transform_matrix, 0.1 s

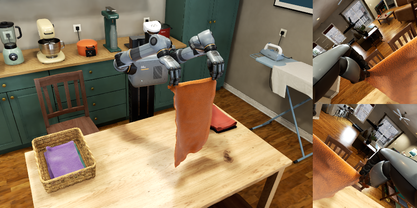R 757 -116 1332, 23 4 -97, 96 16 24, 1, tips 16 36 124, 24 52 125, 6 56 126, -13 47 121. L 754 109 1329, 24 0 -97, -97 1 -24, 0, tips 16 -39 123, 24 -53 125, 6 -52 125, -13 -47 121. Base. Camera 1789 -637 1915, -79 32 -53, 36 93 3
right matrix: -0.169 0.958 0.232 0.757 0.986 0.164 0.042 -0.116 0.003 0.236 -0.972 1.332; gripper: 0.001; thumb: 0.016 0.036 0.124; index: 0.024 0.052 0.125; middle: 0.006 0.056 0.126; ring: -0.013 0.047 0.121
left matrix: -0.007 -0.972 0.235 0.754 -1.000 0.008 0.001 0.109 -0.003 -0.235 -0.972 1.329; gripper: 0.000; thumb: 0.016 -0.039 0.123; index: 0.024 -0.053 0.125; middle: 0.006 -0.052 0.125; ring: -0.013 -0.047 0.121
base: 0.000 0.000 0.000

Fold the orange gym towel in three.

right matrix: -0.160 0.959 0.232 0.757 0.987 0.155 0.041 -0.119 0.003 0.236 -0.972 1.331; gripper: 0.000; thumb: 0.022 0.072 0.106; index: 0.022 0.032 0.115; middle: 0.006 0.043 0.119
left matrix: -0.006 -0.972 0.235 0.754 -1.000 0.008 0.005 0.110 -0.006 -0.235 -0.972 1.329; thumb: 0.021 -0.070 0.107; index: 0.022 -0.033 0.115; middle: 0.006 -0.040 0.119
base: 0.007 0.000 -0.110
